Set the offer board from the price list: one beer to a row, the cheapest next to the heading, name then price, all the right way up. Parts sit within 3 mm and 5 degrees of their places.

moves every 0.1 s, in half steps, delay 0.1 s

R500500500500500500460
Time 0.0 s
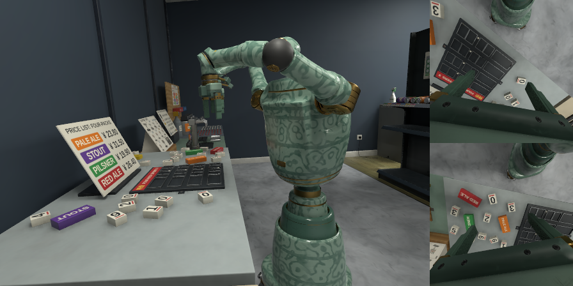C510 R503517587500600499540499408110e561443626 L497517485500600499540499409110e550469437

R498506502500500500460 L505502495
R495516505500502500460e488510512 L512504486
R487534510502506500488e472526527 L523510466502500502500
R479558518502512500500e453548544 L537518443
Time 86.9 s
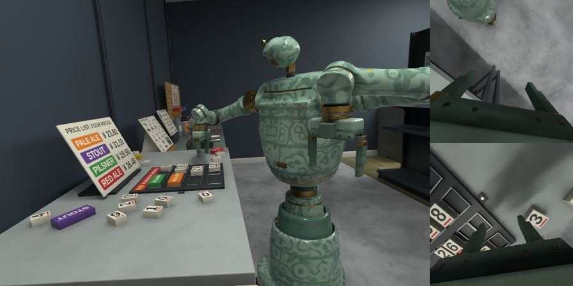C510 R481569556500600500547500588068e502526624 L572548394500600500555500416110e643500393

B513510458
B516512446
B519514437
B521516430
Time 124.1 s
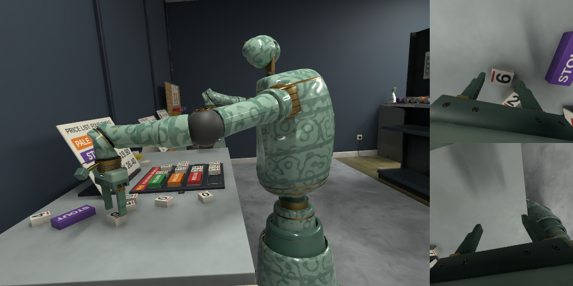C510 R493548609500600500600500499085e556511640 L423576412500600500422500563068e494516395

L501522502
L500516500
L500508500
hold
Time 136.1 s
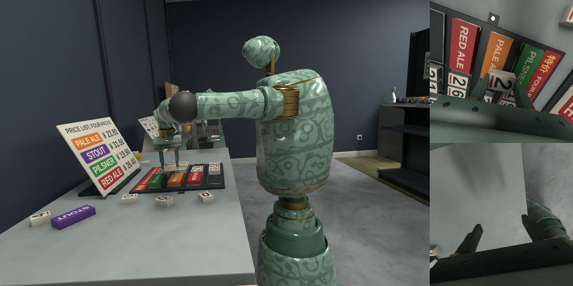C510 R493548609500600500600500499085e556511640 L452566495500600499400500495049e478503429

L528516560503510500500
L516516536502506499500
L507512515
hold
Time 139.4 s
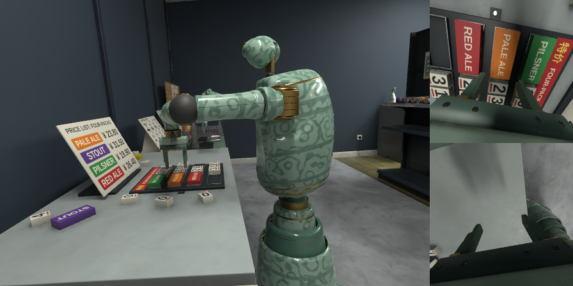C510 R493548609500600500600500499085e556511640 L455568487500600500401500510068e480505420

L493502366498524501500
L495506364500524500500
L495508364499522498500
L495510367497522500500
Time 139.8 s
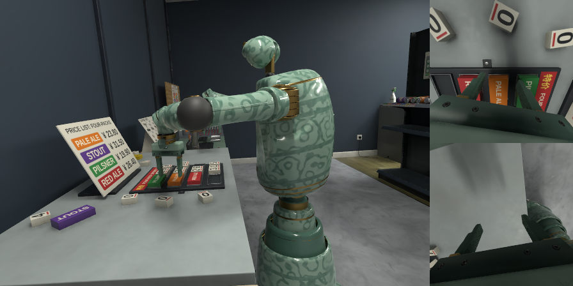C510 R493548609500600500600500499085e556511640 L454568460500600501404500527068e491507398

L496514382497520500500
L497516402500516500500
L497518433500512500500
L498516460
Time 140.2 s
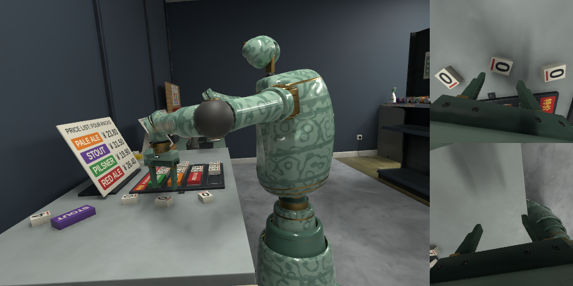C510 R493548608500600500600500499085e556511640 L453572439500600501408500539068e501510386

L499512483497502500500
L501506494
hold
hold
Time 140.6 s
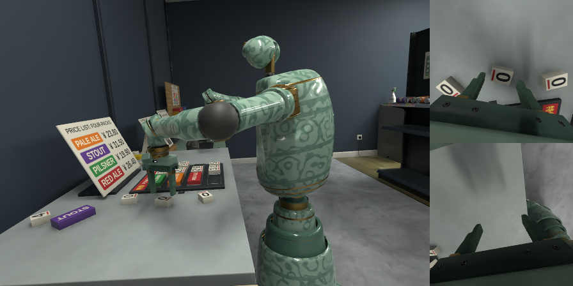C510 R493548609500600500600500499085e556511640 L453574437500600500408500540068e502510385

L500500500
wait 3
L501508502
L500518503
L500526500
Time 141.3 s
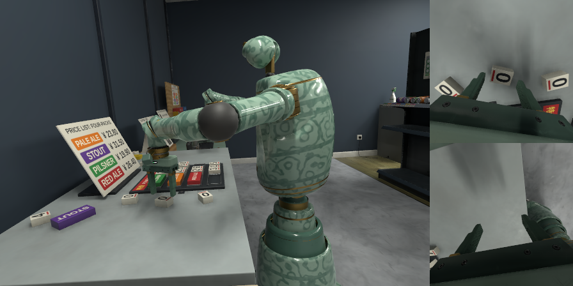C510 R493548609500600500600500499085e556511640 L453576437500600500408500540068e502511385

L500526500
L502522499
L501516502
L500508500
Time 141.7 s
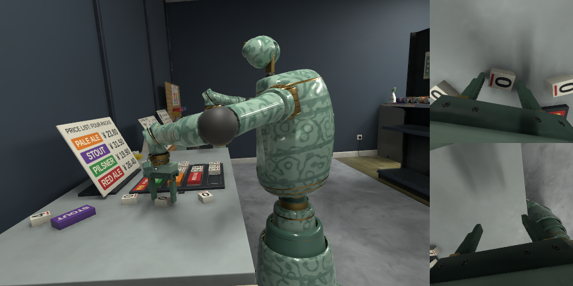C510 R493548609500600500600500499085e556511640 L453580437500600500408500540068e502513386

hold
hold
L502500499501500502467
hold
L500500500500500500500
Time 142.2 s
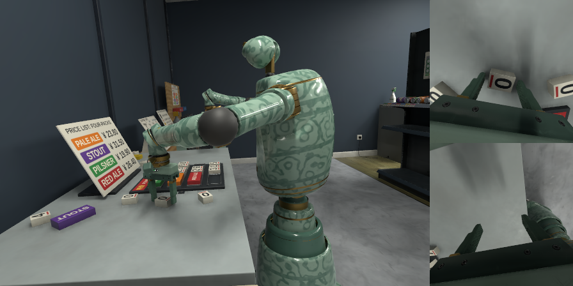C510 R493548609500600500600500499085e556511640 L453581437500600500408500540050e502514385

L500498500
hold
hold
L503474500
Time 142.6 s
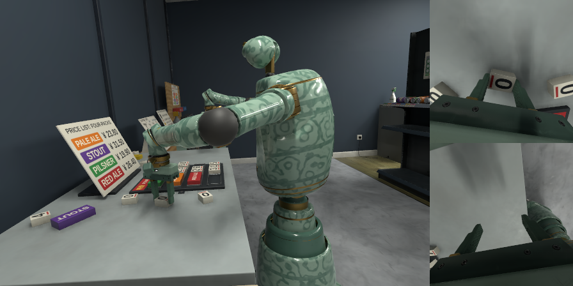C510 R493548609500600500600500499085e556511640 L453581437500600500408500540049e502514386

L501450502
L503440510500498500500e496468501
L507448525
L512458552500494500500
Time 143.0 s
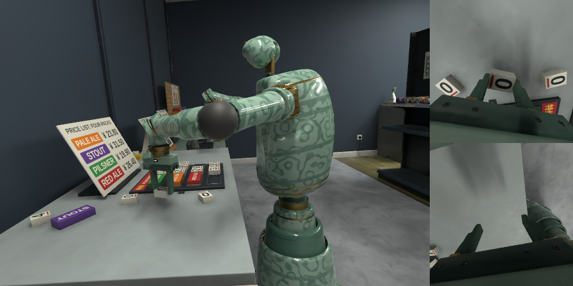C510 R493548609500600500600500499085e556511640 L454570439500600500408500539049e501508386

L518468579500492500500
L525478603499488498500
L528486619500488497500
L530492628502486499500
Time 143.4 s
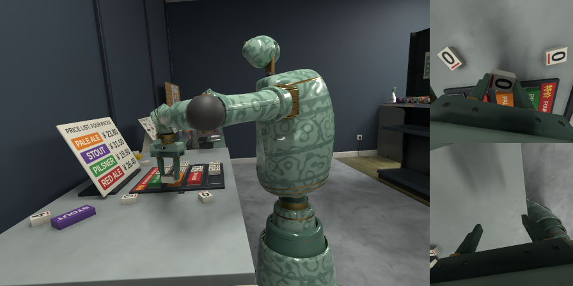C510 R493548609500600500600500499085e556511640 L458565459500600499405500531049e492505396

L531496627503486500500
L531498627503486500500
L529498626502486499500
L530500628500486500500
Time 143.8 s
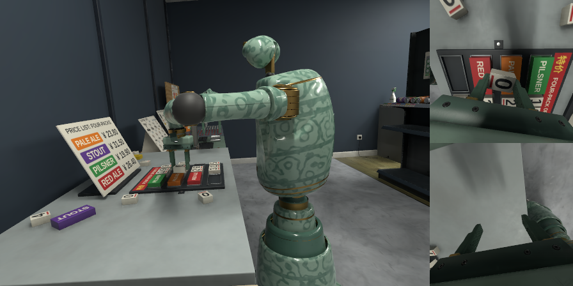C510 R493548608500600500600500499085e556511640 L464565486500600500402500521049e481503416

L530500628501486502500
L531498627503486500500
L530498625503486500500
L529502626502486499500
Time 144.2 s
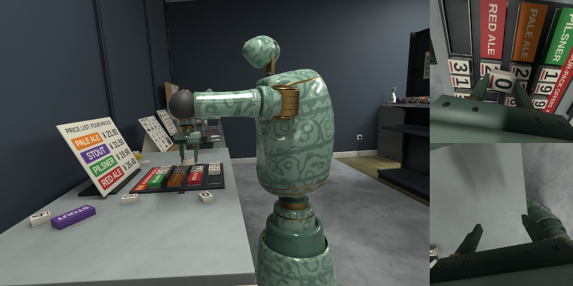C510 R493548609500600500600500499085e556511640 L470565512500600499401500511049e476501441

L527506625502488499500
L526510611503488500500
L524512592501490502500
L515516563501494502500
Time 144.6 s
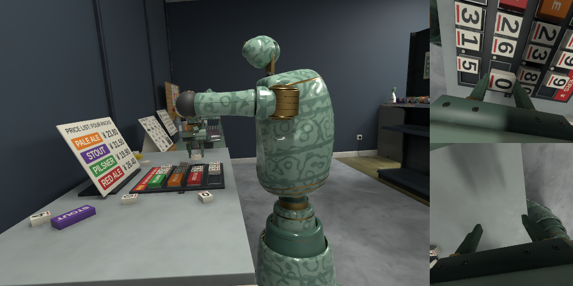C510 R493548609500600500600500499085e556511640 L475567535500600499400500503049e479502464

L508516538503496500500
L501512514
L500506503
hold
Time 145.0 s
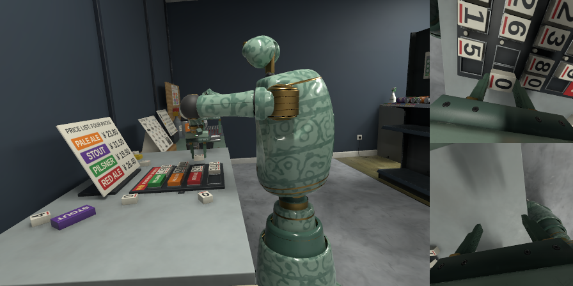C510 R493548609500600500600500499085e556511640 L476570540500600500400500501049e481504469

hold
hold
L499512498
L497524500
L497526500
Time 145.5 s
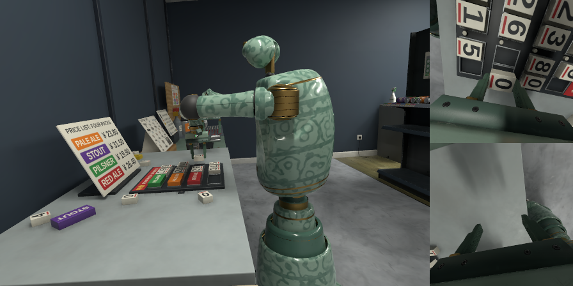C510 R493548609500600500600500499085e556511640 L476572540500600500400500501049e481506469

L499522498
L502520499
L502518499
L500514500
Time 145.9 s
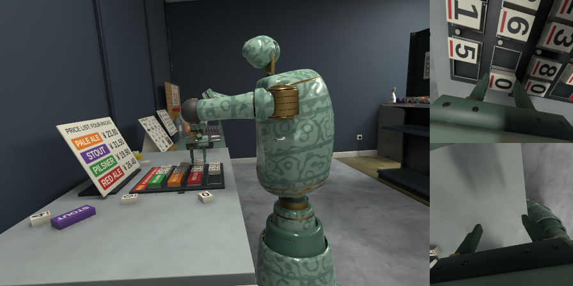C510 R493548609500600500600500499085e556511640 L475576540500600500400500501049e481509469

L500512500
hold
hold
hold
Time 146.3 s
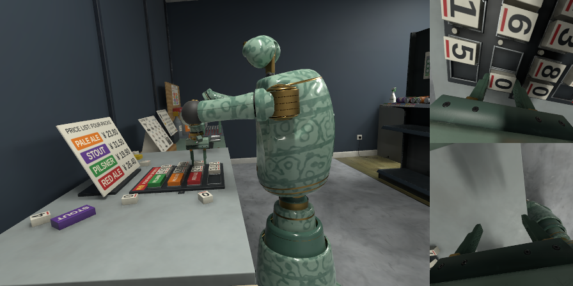C510 R493548609500600500600500499085e556511640 L475578540500600500400500501049e481509469

L500504500500500500513
hold
L500498500
L502490499
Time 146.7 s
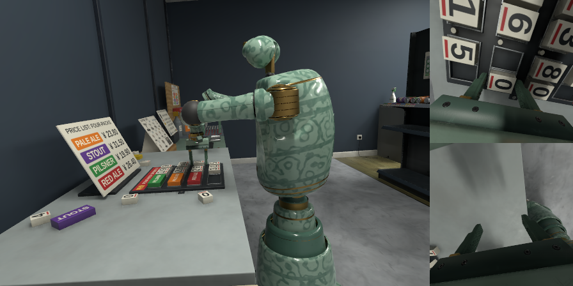C510 R493548609500600500600500499085e556511640 L475579540500600500400500501062e481509469

L502474499
L500460497500500500506
L503452487500504500500
L504454471500508500500
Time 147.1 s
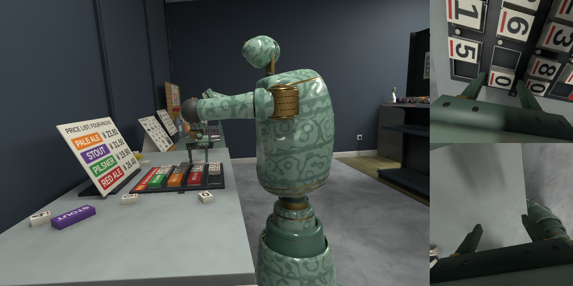C510 R493548609500600500600500499085e556511640 L475573539500600500400500501068e480505468

L509470441500518500500
L511488413500528500500
L513498386500538500500
L515500366499544498500
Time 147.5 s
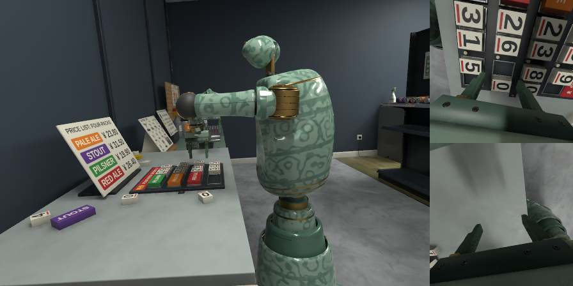C510 R493548609500600500600500499085e556511640 L477568526499600501401499516068e477502451

L517502357499546498500
L517502357497546500500
L517502357497546500500
L517500357497546500500
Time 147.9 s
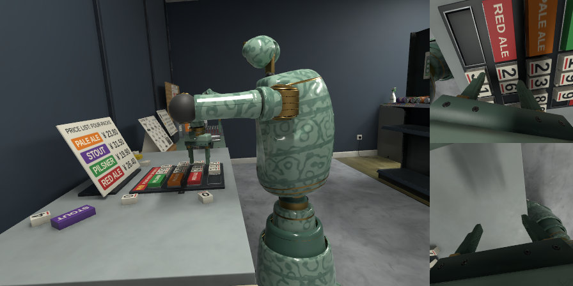C510 R493548609500600500600500499085e556511640 L480568497499600501412499547068e479504421

L517504357497546500500
L517506357497546500500
L519510355497546500500
L518512358497546500500
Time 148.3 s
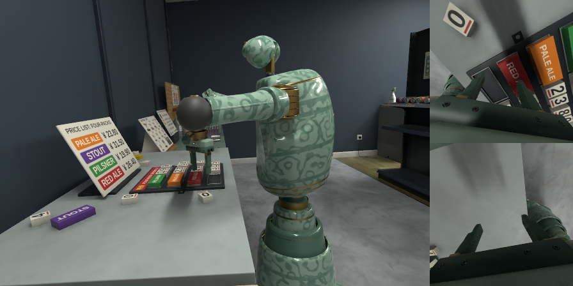C510 R493548609500600500600500499085e556511640 L484568468499600501432499573068e495508393

L517516375497542500500
L513518396497534500500
L509518428497524500500
L506518457499514498500
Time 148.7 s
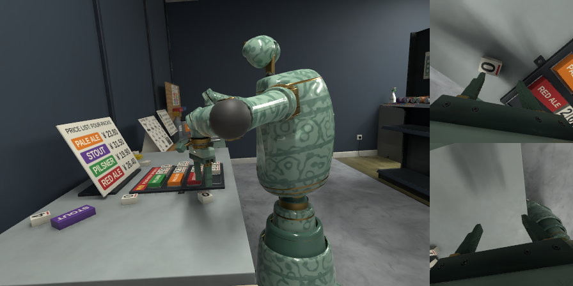C510 R493548608500600500600500499085e556511640 L487571444500600500454499589068e514510376

L502514480
hold
L500502500498500501500
L500500500
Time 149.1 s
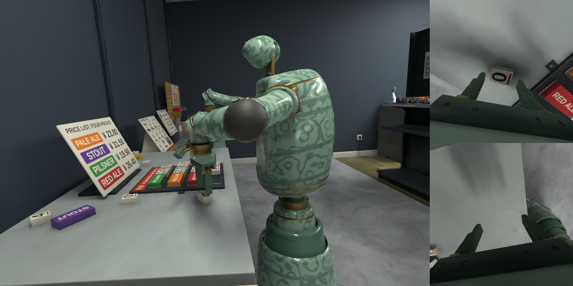C510 R493548609500600500600500499085e556511640 L487574441500600500458500591068e516510375

hold
hold
L503508500
L504516499
L503522500
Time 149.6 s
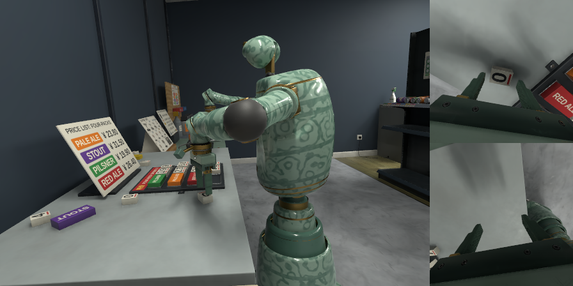C510 R493548609500600500600500499085e556511640 L488575441500600500458500591068e516511375

L502524499
L500524500
L500518500
L500510500
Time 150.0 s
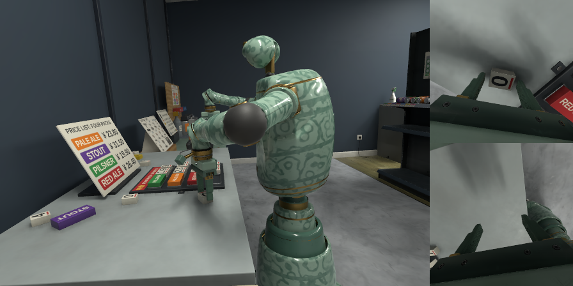C510 R493548609500600500600500499085e556511640 L488580441500600500458500591068e516513375

hold
hold
L502498499500500500467
hold
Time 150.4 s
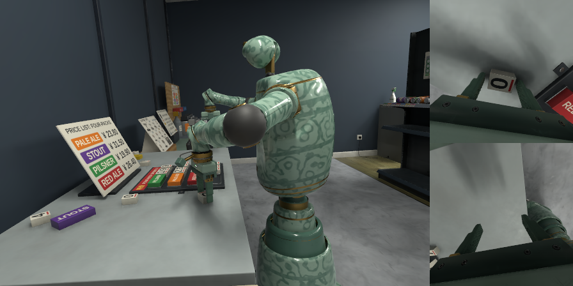C510 R493548609500600500600500499085e556511640 L488581441500600500458500591068e516513375

hold
hold
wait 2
L501474502
L501450502
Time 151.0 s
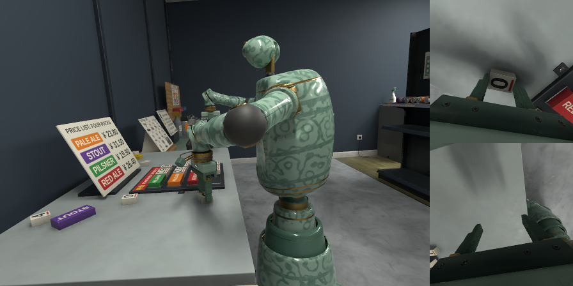C510 R493548609500600500600500499085e556511640 L488580440500600500458500591049e516512375

L500442510500506500500
L503450526500514500500
L505458550500530500500
L507468575500544500500
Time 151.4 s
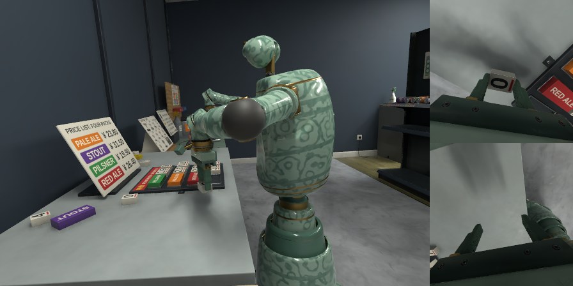C510 R493548608500600500600500499085e556511640 L488569444500600500464500593049e512509378

L509478599500558500500
L510486616500566500500
L511492623502570499500
L511498623502572499500
